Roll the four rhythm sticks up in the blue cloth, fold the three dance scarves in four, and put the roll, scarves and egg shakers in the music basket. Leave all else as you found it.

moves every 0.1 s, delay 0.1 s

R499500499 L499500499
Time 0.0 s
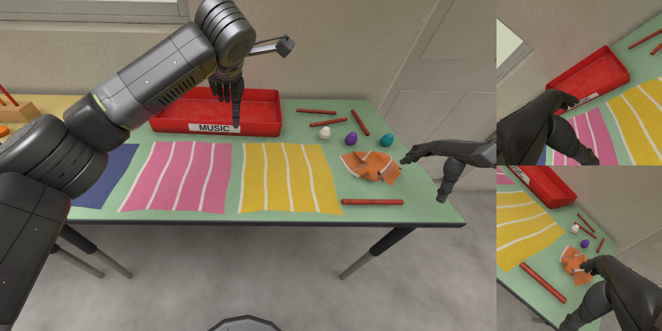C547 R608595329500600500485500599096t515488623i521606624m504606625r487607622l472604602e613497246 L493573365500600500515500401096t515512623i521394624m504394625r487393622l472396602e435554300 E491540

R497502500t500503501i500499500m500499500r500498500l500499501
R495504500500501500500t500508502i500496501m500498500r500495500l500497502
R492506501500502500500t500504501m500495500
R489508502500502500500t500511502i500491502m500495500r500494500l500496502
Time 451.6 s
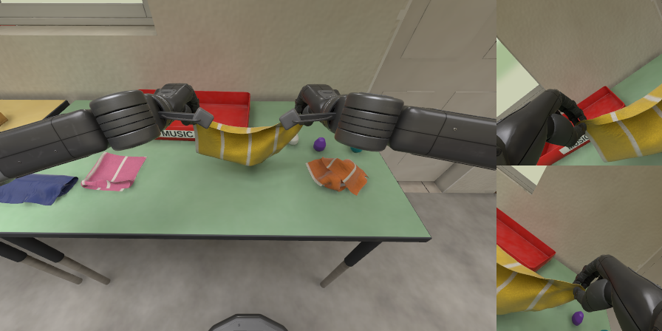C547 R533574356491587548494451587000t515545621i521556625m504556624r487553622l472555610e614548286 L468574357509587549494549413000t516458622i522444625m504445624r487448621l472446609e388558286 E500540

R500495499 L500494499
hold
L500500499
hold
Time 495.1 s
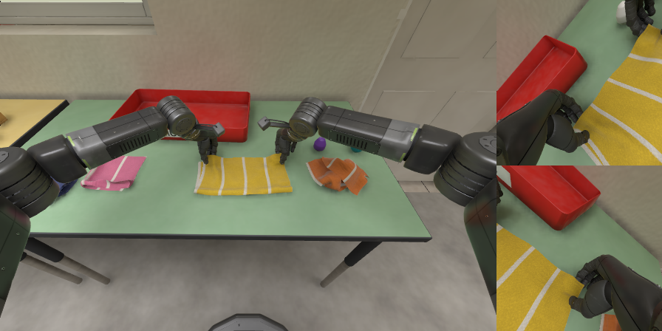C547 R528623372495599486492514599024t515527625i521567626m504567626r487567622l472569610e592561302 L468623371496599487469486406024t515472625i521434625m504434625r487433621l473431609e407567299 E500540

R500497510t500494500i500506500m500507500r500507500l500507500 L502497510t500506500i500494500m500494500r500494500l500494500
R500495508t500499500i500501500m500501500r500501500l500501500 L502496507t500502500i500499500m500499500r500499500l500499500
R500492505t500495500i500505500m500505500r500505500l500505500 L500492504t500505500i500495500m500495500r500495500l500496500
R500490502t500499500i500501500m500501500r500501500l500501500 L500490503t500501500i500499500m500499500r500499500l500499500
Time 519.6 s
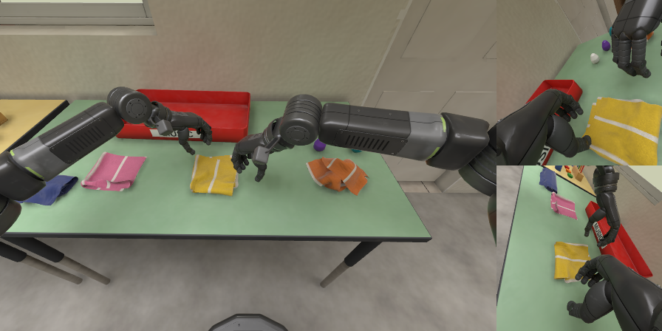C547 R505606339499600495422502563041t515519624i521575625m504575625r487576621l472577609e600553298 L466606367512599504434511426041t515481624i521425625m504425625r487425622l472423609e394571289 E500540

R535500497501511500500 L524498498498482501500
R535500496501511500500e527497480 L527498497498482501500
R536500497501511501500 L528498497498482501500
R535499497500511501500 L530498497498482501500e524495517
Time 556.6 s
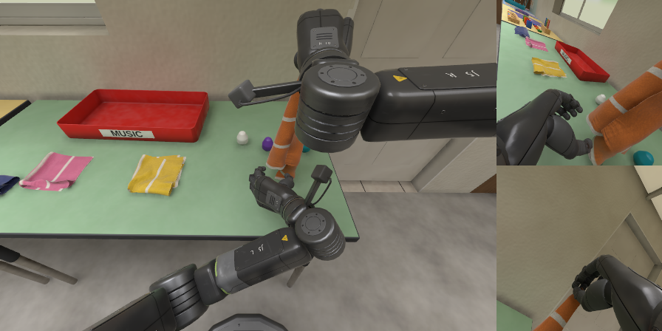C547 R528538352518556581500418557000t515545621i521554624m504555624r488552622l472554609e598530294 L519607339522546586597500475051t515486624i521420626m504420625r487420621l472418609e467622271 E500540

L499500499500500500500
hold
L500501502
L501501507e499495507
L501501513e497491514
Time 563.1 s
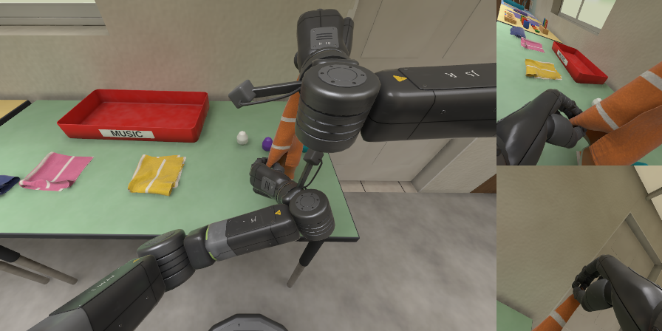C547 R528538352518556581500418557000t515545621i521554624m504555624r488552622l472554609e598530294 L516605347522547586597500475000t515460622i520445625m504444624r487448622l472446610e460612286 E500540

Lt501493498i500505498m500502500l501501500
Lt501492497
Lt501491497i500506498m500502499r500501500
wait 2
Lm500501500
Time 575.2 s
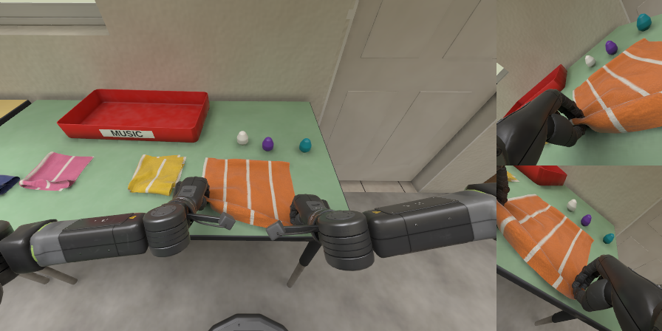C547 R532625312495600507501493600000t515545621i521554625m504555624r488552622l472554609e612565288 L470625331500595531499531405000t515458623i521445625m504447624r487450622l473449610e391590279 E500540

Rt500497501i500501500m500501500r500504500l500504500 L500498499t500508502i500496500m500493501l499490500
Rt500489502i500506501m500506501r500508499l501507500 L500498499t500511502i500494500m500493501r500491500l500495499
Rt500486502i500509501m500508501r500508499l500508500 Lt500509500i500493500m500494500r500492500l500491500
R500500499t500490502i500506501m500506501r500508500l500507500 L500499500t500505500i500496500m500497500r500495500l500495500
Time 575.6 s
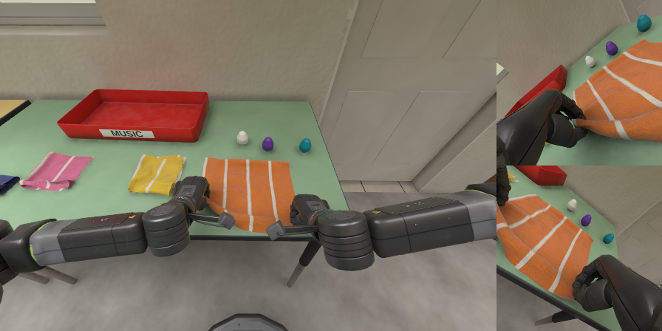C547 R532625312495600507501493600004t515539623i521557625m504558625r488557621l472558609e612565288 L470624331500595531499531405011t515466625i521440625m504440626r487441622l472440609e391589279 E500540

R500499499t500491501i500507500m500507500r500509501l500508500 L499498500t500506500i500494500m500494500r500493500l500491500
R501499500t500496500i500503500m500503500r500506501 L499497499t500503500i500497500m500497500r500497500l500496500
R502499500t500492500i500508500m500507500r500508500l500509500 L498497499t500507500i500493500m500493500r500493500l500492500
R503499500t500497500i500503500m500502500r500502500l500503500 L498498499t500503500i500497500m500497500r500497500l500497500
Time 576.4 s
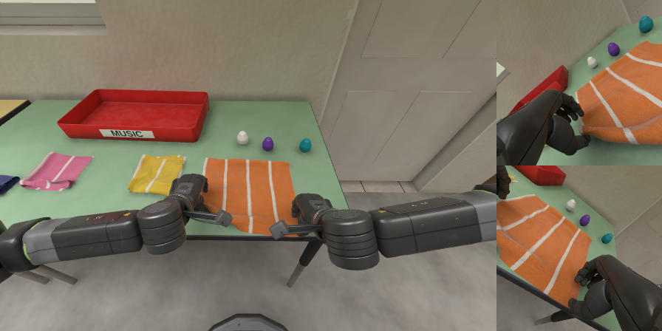C547 R534623312495600507501493600033t515523624i521571626m504571625r487572622l472573609e614564286 L468622330500595531499531405034t515478624i521429625m504429625r487428622l472426609e390588278 E500540

R516495499t500496500i500504500m500503500r500503500l500503500 L485495499t500503500i500497500m500497500r500497500l500497500
R511494501i500502500 L488494501499500500500
R506492504 L493492503496500499500
R501491511499500500500e500489501 L498491504494501498500
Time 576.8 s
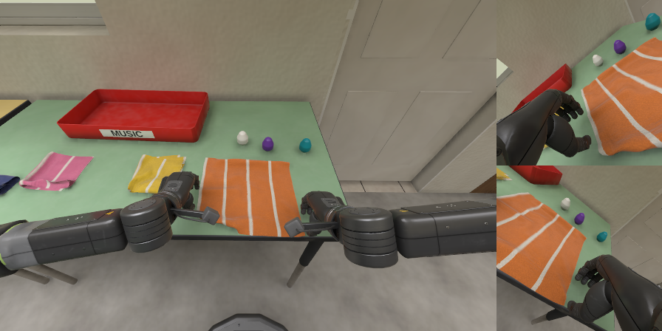C547 R539621312495600507501493600040t514519624i521575626m504575625r487575622l472577609e620562280 L462620331500595531499531405040t515481624i521425625m504425625r487425622l472423609e385585274 E500540

R498489519498500500500 L500490507492501498500e499486507
R495488526 L501489509492500498500
R494487529499500500500 L503488510493500498500
R493488527499500500500 L504490508494500498500
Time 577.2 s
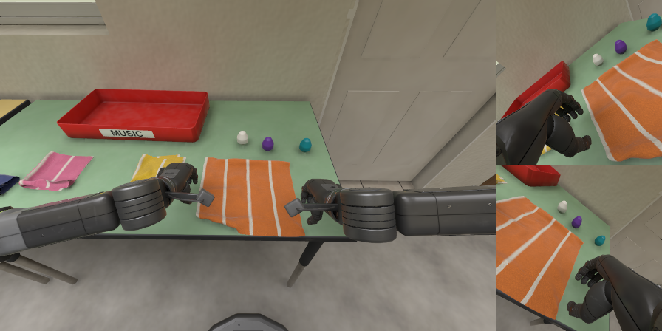C547 R539617319495600505501495600041t514519624i521575626m504575625r487575622l472577609e619557281 L462616333503598521499521402041t515481624i521425625m504425625r487425622l472422609e384580276 E500540

R493490523 L503492507495501498500
R495493516 L502495505
hold
L501499500500500500500
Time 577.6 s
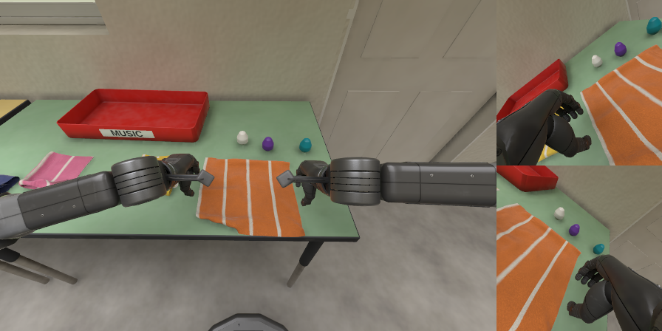C547 R536612329495600504501496600041t514519624i521575626m504575625r487575622l472577609e616555285 L464612336506599514499514401041t515481624i521425625m504425625r487425622l472422609e386577279 E500540

R500501499
hold
hold
hold
R496504505l500501500 L504504503499500500500
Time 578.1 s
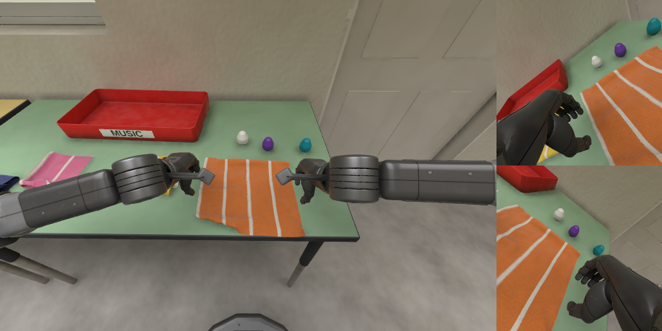C547 R536612329495600504501496600041t514519624i521575626m504575625r487575622l472577609e616555285 L464612336506599514499514401041t515481624i521425625m504425625r487425622l472422609e386577279 E500540

R491507511499500500500i500501500m500501500r500501500 L509507507497500500500t500501500i500499500m500499500r500499500
R487511517e485502514 L514512510496501500500
R486513519t501499500e483502515 L515513512495501501500l500499500
R487514517499501500500 L514514511495502501500
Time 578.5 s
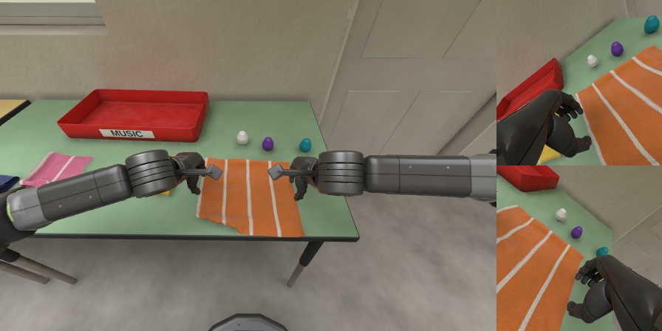C547 R532615334495600503501497600042t515518624i521576626m504576625r487576622l472578609e612556288 L468615339506599510498510401042t514482624i521424625m504424625r487424622l472422609e389579282 E500540

R490514512 L511514509495502500500
R493514508 L507515505496501500500
R496514504 L504514503496501500500
R498513501 L501513501
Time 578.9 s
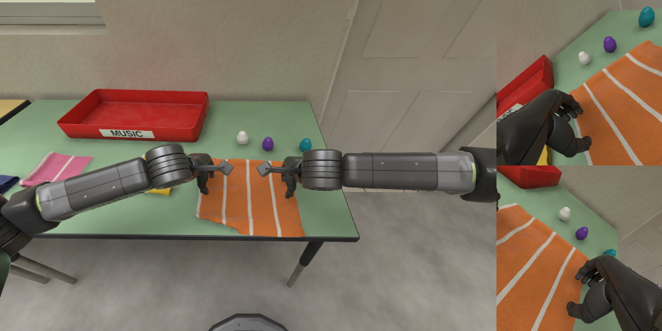C547 R529622339495600502502498600043t515518624i521576626m504576625r487576622l472578609e606559293 L472622342505600502496502400042t514482624i521424625m504424626r487424622l472422609e395581286 E500540

R500512500 L500512500
R500510499 L500511499
R500508499 L500508499
R500506499 L501505499
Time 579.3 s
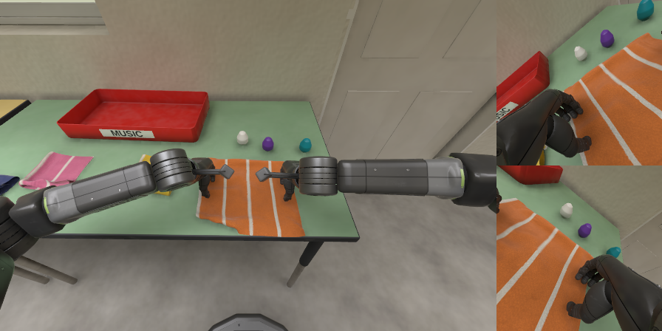C547 R528625339495600502502498600043t515518624i521576626m504576625r487576622l472578609e606561293 L472625342505600501496501400043t514482624i521424625m504424626r487424622l472422609e395583286 E500540

L500503499
hold
R500501499
hold
hold
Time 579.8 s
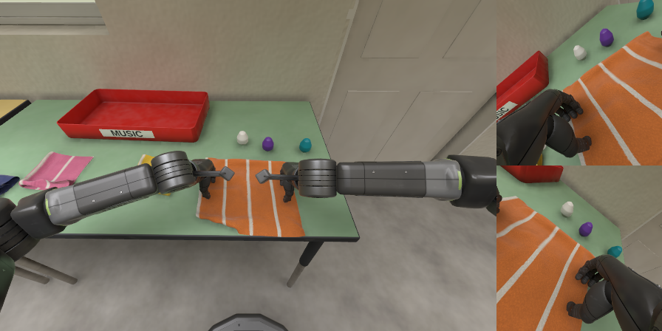C547 R528627339495600502502498600043t515518624i521576626m504576625r487576622l472578609e606562293 L472626342505600501496502400043t514482624i521424625m504424626r487424622l472422609e395584286 E500540

hold
L500501499
R500502499 L500503499
R500504500 L500504499
R500505500 L500505499
R500505499 L500506499t501501500
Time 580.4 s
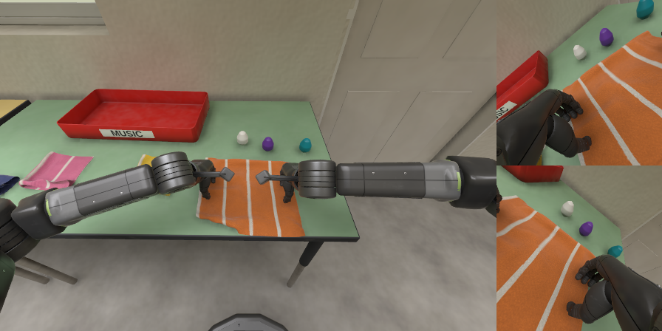C547 R528627339495600502502498600043t515517624i521576626m504576625r487576622l472578609e606562294 L472627342505600501496502400042t514482624i521424625m504424625r487424622l472422609e395584285 E500540

Rt500501500
L500505500
hold
hold
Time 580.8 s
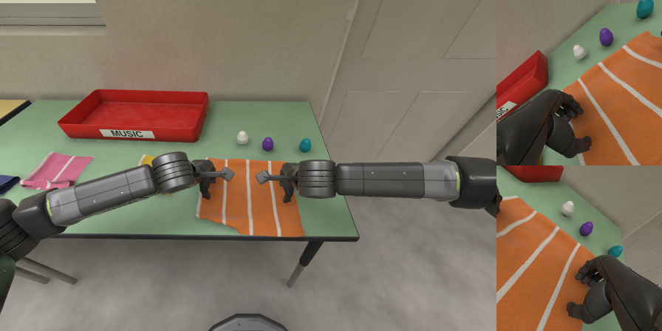C547 R528627340495600502502498600043t515517624i521576626m504576625r487576622l472578609e606563294 L472627343505600501496502400043t514482624i521424625m504424625r487424622l472422609e395584286 E500540

Rm500501500
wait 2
Rt500502500i500498500m500499500r500496500l500496500 Lt501498500i500501500r500504500l500504500
Rt500506500i500496500m500498500r500494500l500494500 Lt501494500i500503500m500501500r500506500l500506500
hold
Rr500496500 L500505499501500500500m500502500
Rt500505500i500498500m500498500r500497500l501498500 Lt501495500i500502500m500503500r500502500l500502500
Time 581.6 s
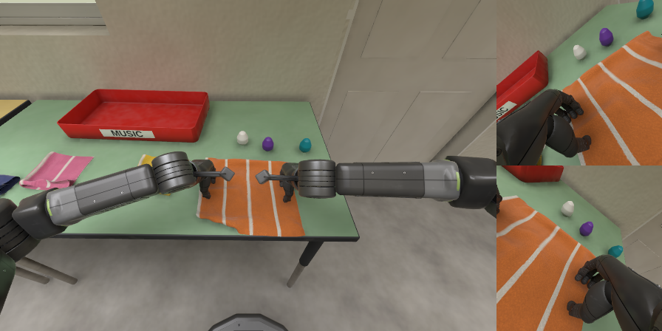C547 R528627340495600502502498600039t515520624i521573626m504575625r487571622l472573609e606563294 L472627343505600501496502400039t515480624i521426625m504425625r487429622l472427609e395584286 E500540

Rt500505500i500498500m500498500l501498500 Li500502500r500502500l500502500
R500504500501500500500i500497499m500497500r500498500l500497500 Lt501496500i500502500m500502500r500503500l500503500
Rt500505499i500497499m500497500r500498500l500497500 L500504500501499500500t501495500i500503500m500502500
Ri500497499m500497500r500497500l500497500 Lm500502500r500502500l501503500
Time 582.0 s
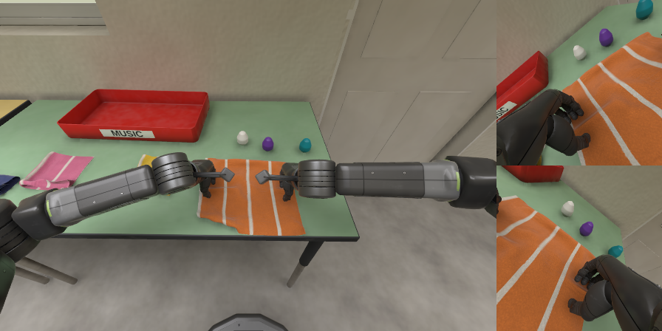C547 R528627340495600502502498600032t515524624i521570625m504573625r487568622l473570609e606563294 L472627342506600502496502400033t515477624i521429625m504428625r487431622l472429609e395584286 E500540

R501505499501501500500t501504499i500498500 Lt500496499i500503500m500503500r500502500
L500505500501500500500t500496499m500503500r500503500l500503500
Rt500502500m500499500r500499500l500499500 Li500502500m500503500
R500505499501500499500i500499500m500499500r500499500l500499500 L499504499501500500500t500499501i500504500m500504500r500503500l500503500
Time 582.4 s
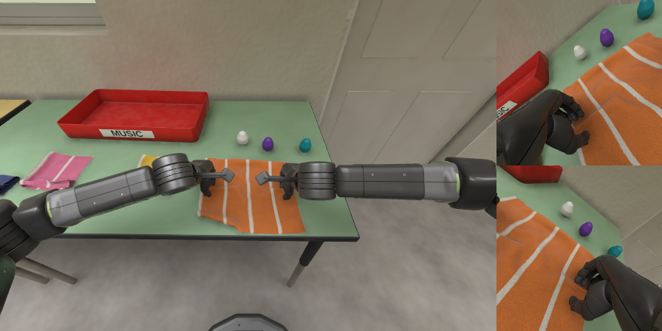C547 R528627340494600503502497600026t515528623i521567625m504570625r487565622l473567609e606563294 L472627343506600503496503400026t515472623i521432625m504431625r487434622l473432609e395584286 E500540

Li500504500m500504500
Rt500501500i500499500m500499500r500499500l500499500 Lt500499501i500504500m500504500
R501505500i500499500m500499500r500499500l500499500 L500505500t500501500i500501500m500501500r500502500l500502500
Lt500496499i500503499m500501499r500504500l500504500
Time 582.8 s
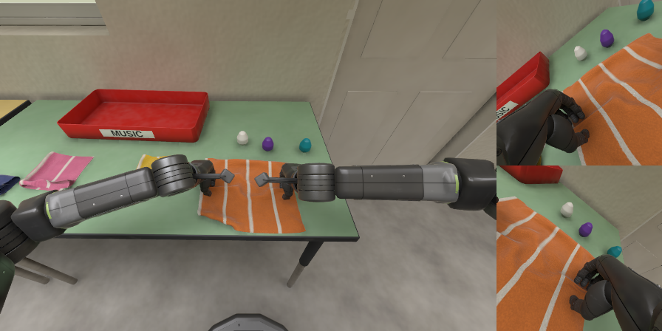C547 R528627340495600505502496600023t515529623i521566625m504569625r487564622l472567609e606563294 L472627342506600504496504400019t516470624i521436625m504435625r487437622l473435609e395585285 E500540

Rt500501500m500499500r500499500l500499500 Lt499500500i500501500m500501500r500499500l500499500
Ri500499500 Lr500502500l500502500
Lt500498500i500501500r500502500
Rt500504500i500498500m500498500l500499500 Lt500494499i500503499m500501500l500503500
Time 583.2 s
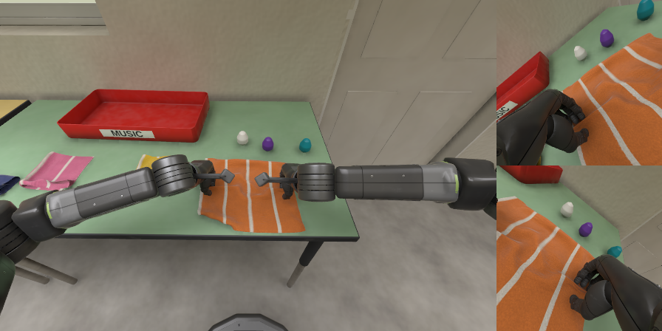C547 R528627340495600504502496600021t515530623i521565625m504568625r488563622l472565609e606563294 L472627342506600504496504400016t515469623i521438625m504437625r487439622l472437609e395585285 E500540

Rt501508499i500496499m500497500r500499500 L500504499501500501500t501490497i500506498m500503499l500502500
R501504499501500500500i500496499 Lt501491498r500501500l500502500
Rt500506499i500496499m500497500r500498500l500498500 L500503499502500500500r500501500
R500504498501500500500t500504499i500497500r500498500 Li500502500r500501500
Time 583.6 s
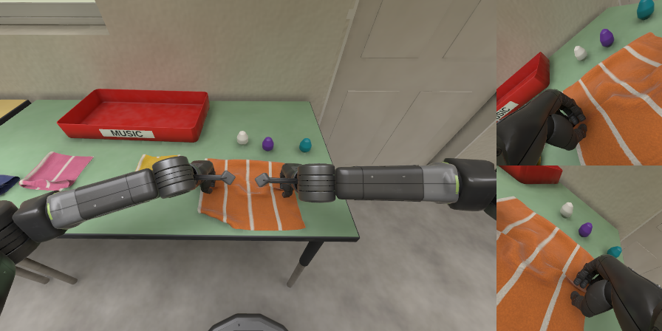C547 R528627339495600506502494600010t516537622i521561624m504564624r488562622l472564609e606563293 L472627342505600505496506400002t516459621i521443623m504440623r487442622l472440609e395585285 E500540

R500504498501500500500t500503499i500497500m500498500r500497500l500497500 Lt500498500m500501501r500502500l500501500
R500504498501500500500t500503499i500497500m500498500 L500503499501500500500i500502500l500502500
Rm500498500r500498500l500498500 L500504499i500502500m500502501r500502500
R501504499501501500500t500502500 L500504499501500500500t500497499i500503499m500502500r500502500l500502500
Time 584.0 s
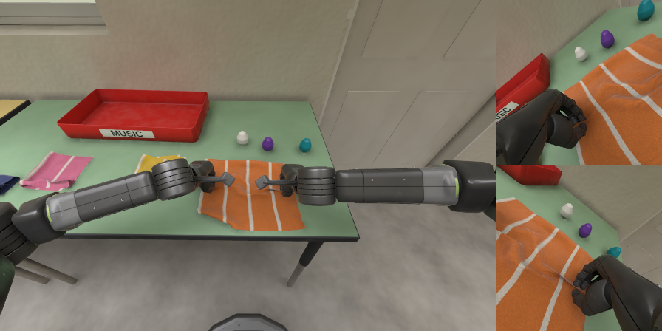C547 R528628340495600507502493600005t516540621i521558624m504562624r488559622l472561609e606564293 L472627342505600507496507400001t516458622i521444624m504441624r487443622l472442609e395585285 E500540

Rt500502500i500498500m500499501r500498500l500498500 Lr500502500
Rm500499501 Li499503499l500502500
R500504499499500500500t500503500r500498500 L500504499
Ri500497499m500498500l500498500
Rt500504499r500498500
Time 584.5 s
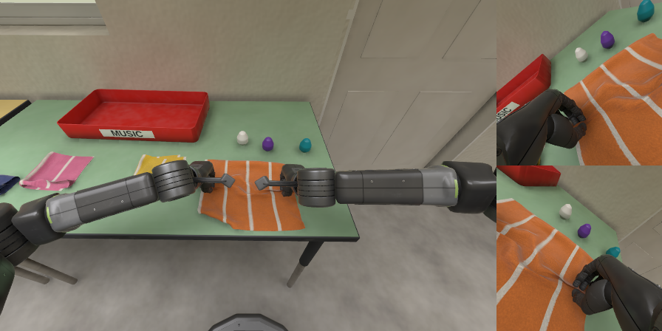C547 R528628340495600508502492600002t516541622i521557624m504560624r488557622l472559609e606564293 L472628343505600508496508400000t516458621i520444624m504443623r487445622l472444609e395586284 E500540

Ri500496499m500498500l500498500 Li500504499
Lt500497499
Rt500505499i500495499r500499500 Lt500495499m500501501r500501500
R501503498m500499500
Rt500506498 Lm500501500
Rt500506498i499494498m500498500r500499500l500499500 L499503499t500494498i500506499m500501500r500501500l500501500
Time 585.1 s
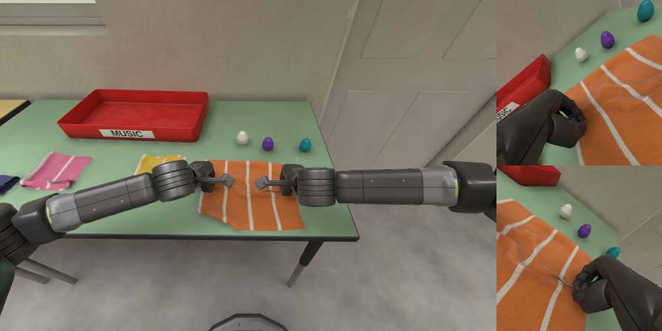C547 R528628340495600508502492600001t516542622i521557625m504558624r488555622l472557609e606564293 L472627343505600508496508400000t516458622i521444624m504444624r487446622l472444609e395586284 E500540

Rt500506498r500498500l500498500
R500503499 Lm500501500r500501500
Ri500493498 Lt500493498i500506498m500502500r500501500l500501500
Rt500506498m500499500 Lr500501500
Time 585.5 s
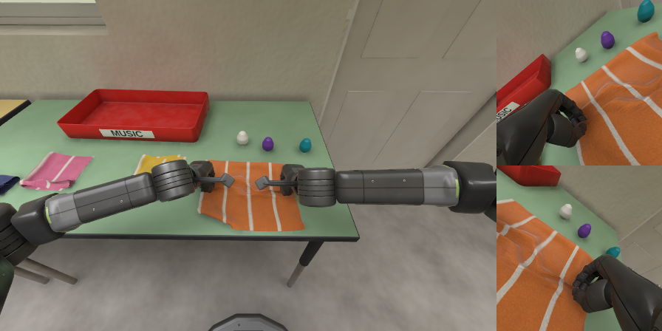C547 R528627340495600508502492600000t516543622i520557625m504556624r488553622l472555609e606564293 L472627343506600508496508400000t516458622i521445625m504445624r487447622l472445609e394585284 E500540

Li499507498r500501500
Lt500492497m500502500r500501500l501501500
Rm500499500l501499500 Lr500501500
Rr500499500 L500503499i500508497r500501500l500502500
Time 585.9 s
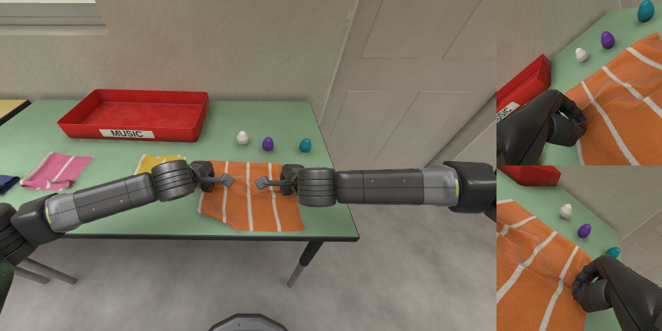C547 R528627340495600508502492600000t516543622i521557625m504556624r488553622l472555609e606564293 L472627343506600508496508400000t516458623i520444625m504446624r487448622l472446609e394585284 E500540

Lt501491497m500502499r500501500
R500502499 Ll500501500
Rm500499500 L500502499
Lm500501500r500501500
R501501499
L500501499
hold
Ri499493498
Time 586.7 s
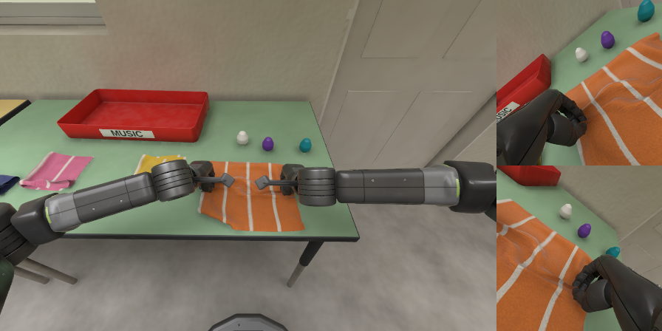C547 R528627339495600508502492600000t516544622i521557625m504555624r488552622l473554609e606564293 L472627342505600508496508400000t516458623i521444625m504447624r487450622l472448609e394585284 E500540

R500501499
R500500499m500499500 L500500499
R500498499t501507498 L500498499
R500496499i500493498m500498500 L500496500
R500494500r500499500l500499500 L500494500m500501499l500501500
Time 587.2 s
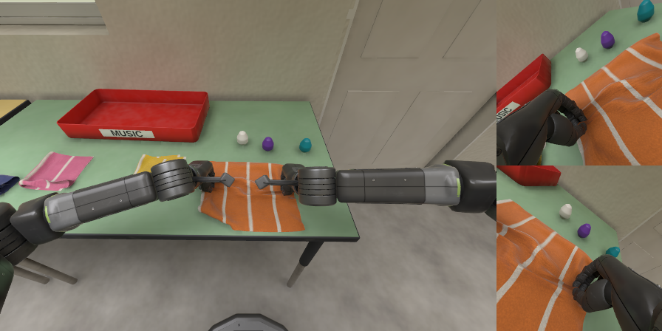C547 R528627339495600508503493600000t515543622i520556625m504555624r488552622l473554609e606564293 L472627342505600507496507400000t516458623i521444625m504447624r487450622l472448609e394585284 E500540

R500492500t501507497i500492497m500498499 L500492499
R500489499t501508497i500491497m500498499r500498500l500498500 L500489499
R500486499 L500485500
R500482500 L500482500
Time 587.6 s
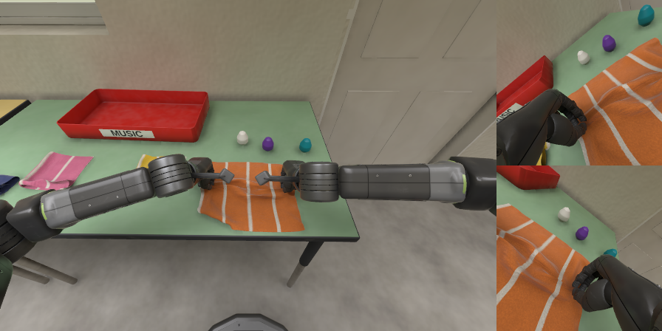C547 R528623339495600508502493600000t516543622i521556625m504554624r488551622l473553609e606562293 L472623342505600507496508400000t516457623i521444625m504447624r487450622l472449609e394584285 E500540

R500481500 L500481500
R500481501e500487500 L501481500
R499483503 L501482502
R499485506 L501485504
